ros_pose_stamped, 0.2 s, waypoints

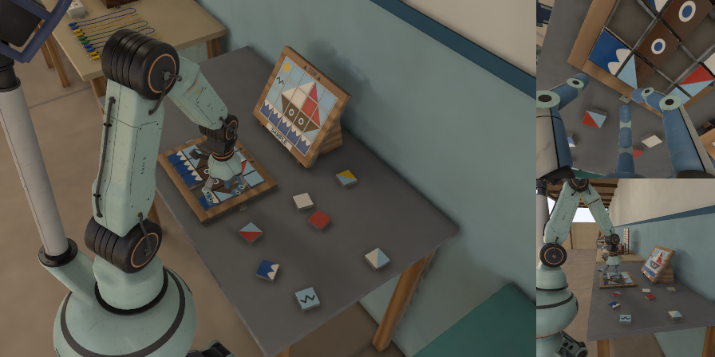R 328 27 74, 5 -1 -100, 97 -23 5, 50, tips 0 -64 146, 15 9 147, -15 9 147. Base. Camera -298 -577 1074, 54 40 -74, 60 -80 1
pose: {position: {x: 0.3277, y: 0.0269, z: 0.0739}, orientation: {x: 0.784, y: 0.620, z: 0.018, w: 0.018}}
gripper: {position: 0.0498}
thumb: {thumb_x: 0.0000, thumb_y: -0.0636, thumb_z: 0.1464}
index: {index_x: 0.0154, index_y: 0.0088, index_z: 0.1467}
middle: {middle_x: -0.0151, middle_y: 0.0085, middle_z: 0.1467}
base: {forward: 0.0000, left: 0.0000, turn_left: 0.000}

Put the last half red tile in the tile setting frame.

pose: {position: {x: 0.3174, y: -0.0320, z: 0.0704}, orientation: {x: 0.793, y: 0.609, z: 0.020, w: 0.027}}
gripper: {position: 0.0497}
thumb: {thumb_x: 0.0000, thumb_y: -0.0644, thumb_z: 0.1462}
index: {index_x: 0.0156, index_y: 0.0092, index_z: 0.1469}
middle: {middle_x: -0.0156, middle_y: 0.0092, middle_z: 0.1468}
base: {forward: 0.0001, left: -0.0004, turn_left: 0.001}
